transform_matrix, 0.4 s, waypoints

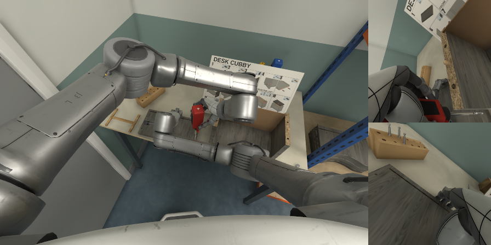R 610 17 806, -2 1 -100, 94 -35 -3, 104, tips 6 -37 116, 25 137 117, 7 136 118, -12 136 115. L 517 -105 989, -7 52 -85, -99 -12 1, 35, tips 14 -23 134, 24 -74 135, 6 -75 136, -11 -75 131. Base. Head -5 56. Camera 127 -8 1569, 55 -5 -83, -9 -100 0
right matrix: 0.348 0.937 -0.025 0.610 0.937 -0.348 0.012 0.017 0.003 -0.027 -1.000 0.806; gripper: 0.104; thumb: 0.006 -0.037 0.116; index: 0.025 0.137 0.117; middle: 0.007 0.136 0.118; ring: -0.012 0.136 0.115
left matrix: 0.098 -0.992 -0.073 0.517 -0.848 -0.122 0.516 -0.105 -0.521 0.011 -0.853 0.989; gripper: 0.035; thumb: 0.014 -0.023 0.134; index: 0.024 -0.074 0.135; middle: 0.006 -0.075 0.136; ring: -0.011 -0.075 0.131
base: 0.000 0.000 0.000
head: -0.089 0.976

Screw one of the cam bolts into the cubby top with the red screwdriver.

right matrix: 0.340 0.940 -0.018 0.609 0.940 -0.340 0.011 0.017 0.004 -0.021 -1.000 0.804; thumb: 0.002 -0.031 0.119; index: 0.025 0.135 0.118; middle: 0.006 0.134 0.119; ring: -0.012 0.135 0.116
left matrix: 0.091 -0.994 -0.068 0.518 -0.849 -0.113 0.517 -0.105 -0.521 0.011 -0.853 0.987; gripper: 0.020; thumb: 0.011 -0.072 0.114; index: 0.022 -0.046 0.124; middle: 0.006 -0.059 0.130; ring: -0.011 -0.068 0.129
base: 0.001 0.000 0.000
